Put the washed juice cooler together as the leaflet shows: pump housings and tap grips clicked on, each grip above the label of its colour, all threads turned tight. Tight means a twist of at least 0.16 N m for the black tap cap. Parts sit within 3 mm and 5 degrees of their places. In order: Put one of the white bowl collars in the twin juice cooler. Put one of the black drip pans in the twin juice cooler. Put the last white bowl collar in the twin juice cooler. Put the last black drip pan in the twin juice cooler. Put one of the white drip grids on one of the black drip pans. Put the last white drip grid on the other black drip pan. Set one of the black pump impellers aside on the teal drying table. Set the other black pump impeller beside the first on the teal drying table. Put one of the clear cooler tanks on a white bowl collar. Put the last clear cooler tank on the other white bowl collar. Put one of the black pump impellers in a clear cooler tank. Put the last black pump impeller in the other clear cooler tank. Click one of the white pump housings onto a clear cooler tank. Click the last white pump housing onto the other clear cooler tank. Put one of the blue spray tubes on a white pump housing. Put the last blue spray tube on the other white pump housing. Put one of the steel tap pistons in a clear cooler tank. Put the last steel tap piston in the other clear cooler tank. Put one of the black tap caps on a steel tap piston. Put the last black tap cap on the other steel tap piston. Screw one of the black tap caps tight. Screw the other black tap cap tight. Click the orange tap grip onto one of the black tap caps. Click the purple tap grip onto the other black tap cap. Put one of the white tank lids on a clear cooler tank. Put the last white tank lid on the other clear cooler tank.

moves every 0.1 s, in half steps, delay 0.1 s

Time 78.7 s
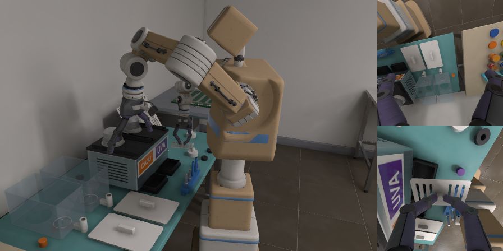C521 R498672630497598481599500484009t500487646i500513646e532577678 L462596464493600504451500413126t500594633i500406634e506526424

R470452401497572500500e409494453
R472448407499572498500e396480437
R473446414500574500500e391468423
R475444423500576500500e397458408
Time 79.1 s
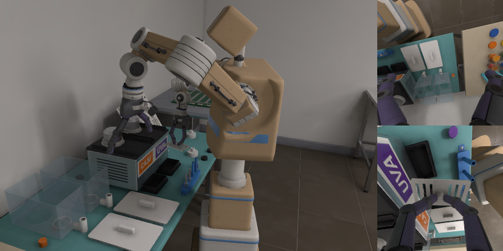C521 R491663609488598484578499438009t500487646i500513646e513575669 L462596464493600504451500413126t500594633i500406634e506526424

R479452438499570498500e414442408
R485470458499560498500e441444422
R494488479500548500500e466470448
R499496493500528500500e484488474
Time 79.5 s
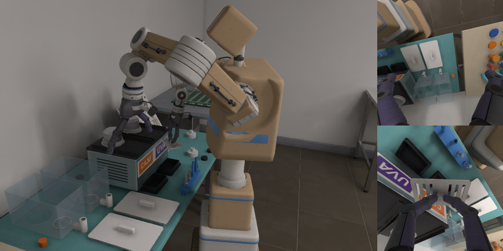C521 R486653596481598492538500408009t500487646i500513646e495564650 L462596463493600504451500413126t500594633i500406634e506526424

hold
hold
hold
hold
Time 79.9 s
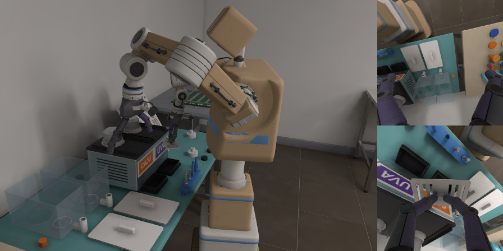C521 R485653595480598494527500404009t500487646i500513646e493563646 L462596464493600504451500413126t500594633i500406634e506527424

hold
hold
R502500503
hold
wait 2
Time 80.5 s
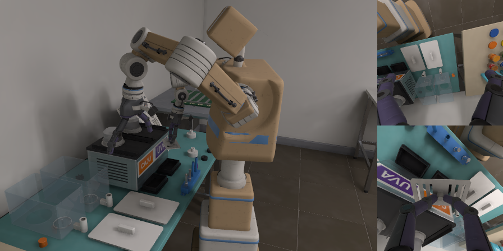C521 R485653595480598494527500404009t500487646i500513646e493563647 L462596464493600504451500413126t500594633i500406634e506527424

R503500500 L503500500
R503512500e503534508 L503512500e497512502
R503528500e504564512 L503528500e497528502
R504542502e503578510 L502540503e494542502
R503552500e503582508 L502550503e493548501
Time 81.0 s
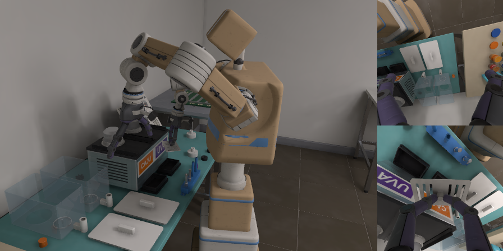C521 R485658595481598494527499404009t500487646i500513646e493570648 L462601463493600504451500413126t500594633i500406634e506529424

R501548502e504572505 L503548500e494546499
R503542500e502562503 L503542500e496542501
R503536500e502556503 L503536500e497540502
R503536500e501552502 L503538500e497540502
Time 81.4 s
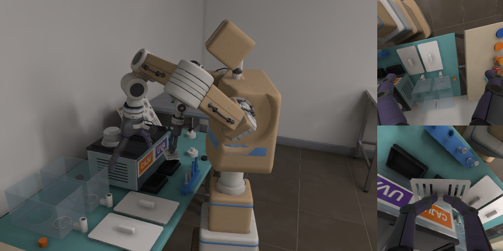C521 R485669595481598494527499404009t500487646i500513646e494585649 L462611464493600504451500413126t500594633i500406634e506539423

R503536500e498544501 L503536500e497540502
R503538500e498542501 L503536500e497542502
R503538500e498542501 L504538502e497542502
R501532502e498534501 L504530502e498538504
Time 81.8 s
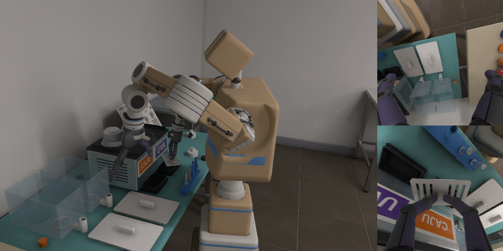C521 R485677595481598494527499404009t500487646i500513646e493596649 L462620463493600504451500413126t500594633i500406634e506548423

R501516502e498520501 L503514500e499524506
R503502500
hold
hold
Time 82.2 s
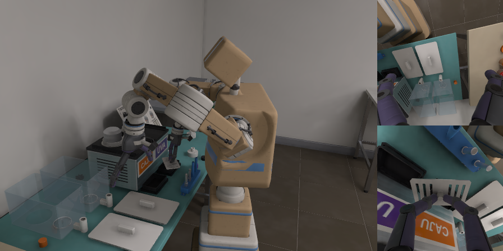C521 R485680595480598494527500404009t500487646i500513646e493600649 L462623463493600504451500413126t500594633i500406634e506554423

hold
hold
R504512515500508500500e506498511
R506526531500516500500e513498520
R510530554498532501500e525490534 L502498503
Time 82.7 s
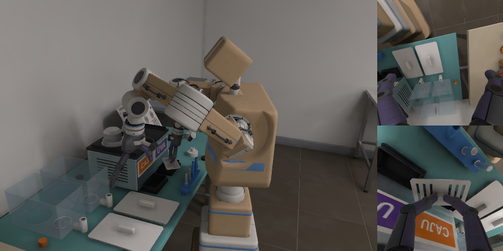C521 R486682596480598495525500403009t500487646i500513646e493600649 L462623463493600504451500413126t500594633i500406634e506554423

R510530574498548501500e532480544
R503526584500550500500e541486552
R493522587500546500500e553500557
R483524585500540500500e556508558
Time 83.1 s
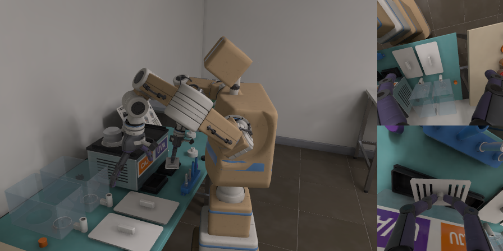C521 R486688611479598500495499400009t500487646i500513646e500597658 L462623464493600504451500413126t500594633i500406634e506554424

R479528576500532500500e549512545
R479532557500526500500
R484530538500518500500
R494516518501510502500
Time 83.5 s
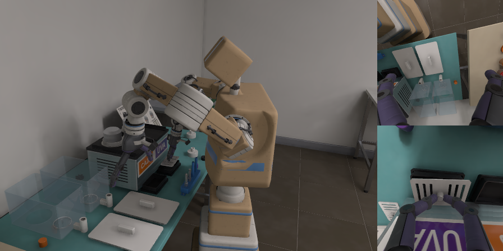C521 R482695627481598505470499405009t500487646i500513646e510600667 L462623464493600504451500413126t500594633i500406634e506554424

hold
R502498499
hold
hold
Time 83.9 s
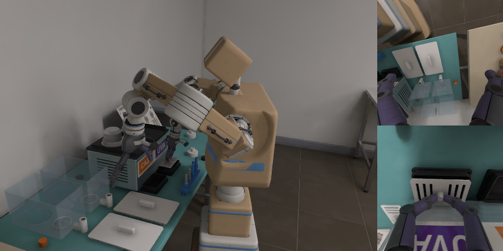C521 R481698629480598506465499406009t500487646i500513646e511601668 L462623464493600504451500413126t500594633i500406634e506554424

R503504498
R502512496498500501500
R500514497
R502512499
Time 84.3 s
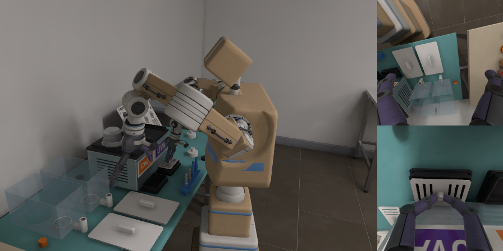C521 R481700629480598506465499406009t500487646i500513646e511603668 L462623464493600504451500413126t500594633i500406634e506554424

R503514498
R500514497
R502506499
hold
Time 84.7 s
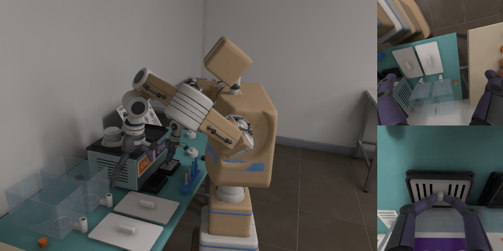C521 R481703628480598506465499406009t500487646i500513646e510605667 L462623464493600504451500413126t500594633i500406634e506554424

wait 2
Rt500504499i500494498
Rt500499500i500499500
Rt500498500i500502500
Rt500496500i500504500
Rt500493500i500507500
Rt500493500i500507500
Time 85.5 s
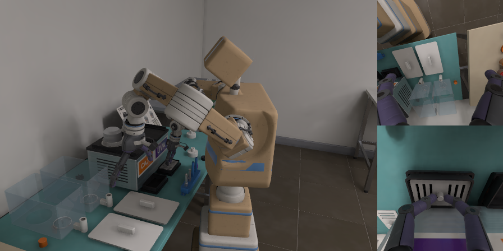C521 R481703628480598506465498406016t500484646i500516646e511605667 L462623464493600504451500413126t500594633i500406634e506554424

R502498499i500505500
Ri500502500
hold
hold
R502468499
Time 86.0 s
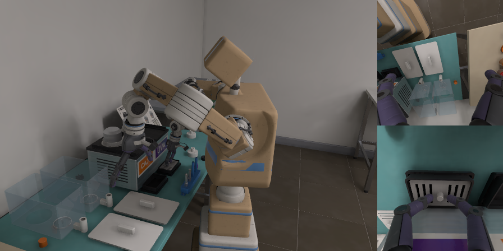C521 R481703628480598506465498406027t500478646i500521646e510605667 L462623464493600504451500413126t500594633i500406634e506554424

R506440498
R529428495
R550434499502496499500
R549472533502480499500
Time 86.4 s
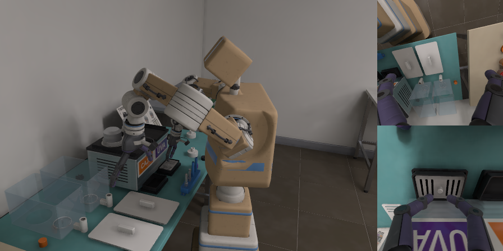C521 R483693628480598505466498406027t500478646i500521646e512600669 L462623464493600504451500413126t500594633i500406634e506554424

R534510572500462497500
R512532595499454498500
R493532600500452500500
R477528603501452502500
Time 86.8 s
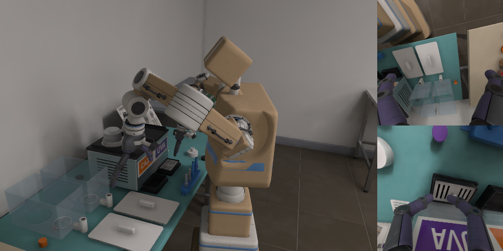C521 R490693640480598501488498401027t500478646i500521646e531600679 L462623464493600504451500413126t500594633i500406634e506554424

R469522599501452502500
R463518598501450502500e501494502
R458512598501450502500e481496495
R448502595501446502500e456496489
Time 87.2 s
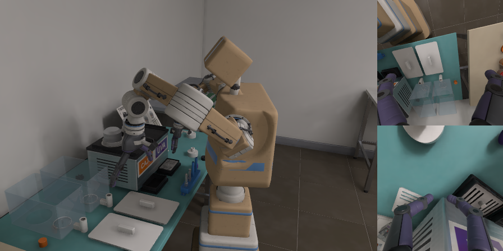C521 R484699661481598494523498403027t500478646i500521646e540600681 L462623464493600504451500413126t500594633i500406634e506554424

R447496588501442502500e435500483
R438480580504436502500
R436468564503432500500
R441460535503430500500
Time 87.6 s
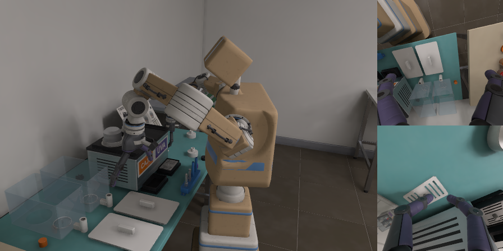C521 R472699681485598486562498421027t500478646i500521646e528599678 L462623464493600504451500413126t500594633i500406634e506553424

R451464506502434503500e412512444
R467488491502444503500e432522450
R489516483503462500500
R496514488503478500500
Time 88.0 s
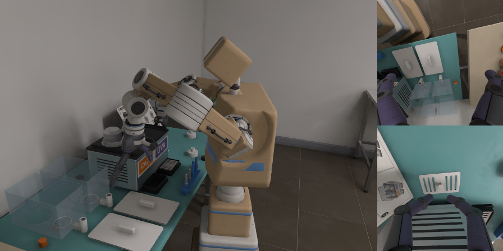C521 R461693684492598481591500459027t500478646i500521646e509601667 L462623464493600504451500413126t500594633i500406634e506554424

R501504494
R503498498500500500500
hold
hold
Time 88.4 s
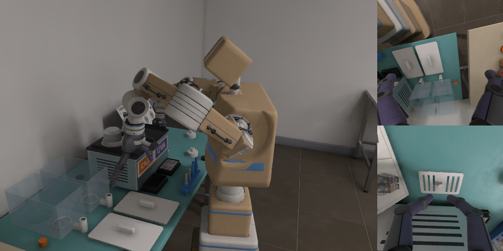C521 R460696683494598480595500468027t500478646i500521646e507603665 L462623464493600504451500413126t500594633i500406634e506554423

hold
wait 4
R505512496
R506530495
R505538496498502501500
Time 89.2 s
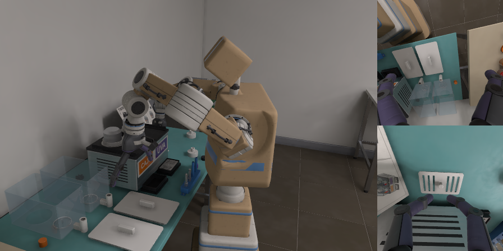C521 R460697683494598481595500467027t500478646i500521646e507604664 L462623464493600504451500413126t500594633i500406634e506554424

R503536498
R503534498
R503528498501500502500
R503516498
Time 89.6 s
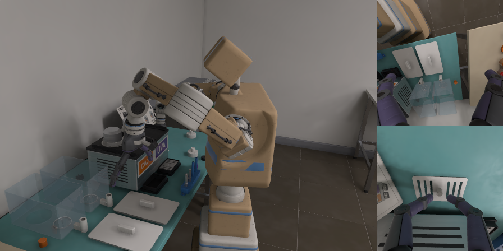C521 R461705683493598480594500467027t500478646i500521646e505611661 L462623464493600504451500413126t500594633i500406634e506554424

hold
hold
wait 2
Rt500504500i500495500
hold
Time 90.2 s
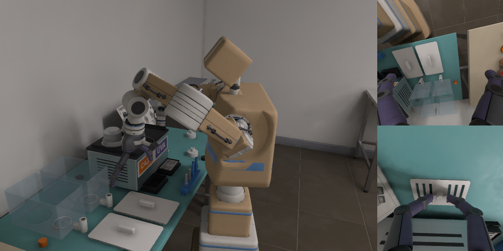C521 R461708683493598480594500467027t500478646i500521646e505613661 L462623464493600504451500413126t500594633i500406634e506554423

Rt500504500
Rt500504500i500495500
Rt500504500i500495500
Rt500504500
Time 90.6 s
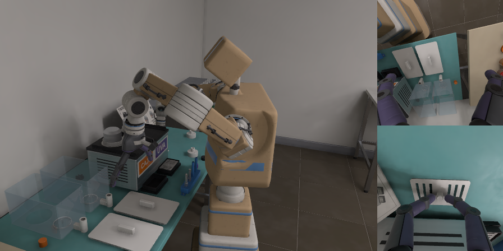C521 R461708683493598480594500467017t500483646i500516646e505613661 L462623464493600504451500413126t500594633i500406634e506554424

Rt500504500i500495500
Rt500501500i500498500
Rt500504498i500493497
Rt500507497i500489495
Rt500508496i500487494
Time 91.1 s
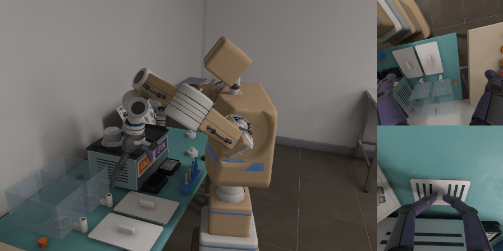C521 R461708683493598480594500467011t500486646i500513647e505613661 L462623464493600504451500413126t500594633i500406634e506554424

Rt500509497
hold
Rt500508497
hold
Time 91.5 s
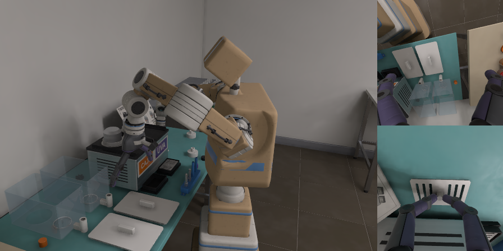C521 R461708683493598480594500467009t500486646i500512646e505613661 L462623464493600504451500413126t500594633i500406634e506554424

R503492498
R504474499500502500500
R512458496500506500500
R537454486503520498500
R565452476507532492500
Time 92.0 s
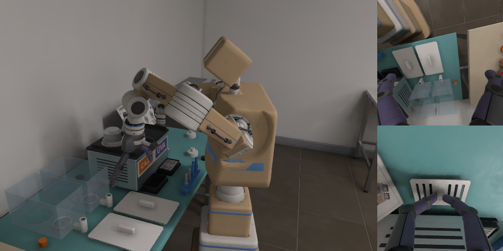C521 R461704683492598480594500465009t500486646i500512646e507608664 L462623464493600504451500413126t500594633i500406634e506554424

R582454465510538490500
R592458455512542486500
R592466445510544484500
R587472436509544483500
